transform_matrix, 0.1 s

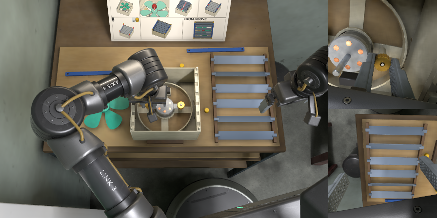R 355 -127 256, 0 0 -100, 0 100 0, 110. L 503 210 72, 0 0 -100, 30 95 0, 24. Base. Camera 168 260 1045, 30 -9 -95, -25 -97 1
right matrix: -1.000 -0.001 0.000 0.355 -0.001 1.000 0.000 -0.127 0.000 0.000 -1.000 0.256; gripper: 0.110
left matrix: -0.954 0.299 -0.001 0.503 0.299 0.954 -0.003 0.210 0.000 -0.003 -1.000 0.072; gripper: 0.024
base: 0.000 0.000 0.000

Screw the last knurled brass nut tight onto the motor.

right matrix: -1.000 0.000 0.000 0.355 0.000 1.000 0.000 -0.126 0.000 0.000 -1.000 0.256
left matrix: -0.696 0.718 -0.002 0.503 0.718 0.696 -0.002 0.211 0.000 -0.003 -1.000 0.072; gripper: 0.000
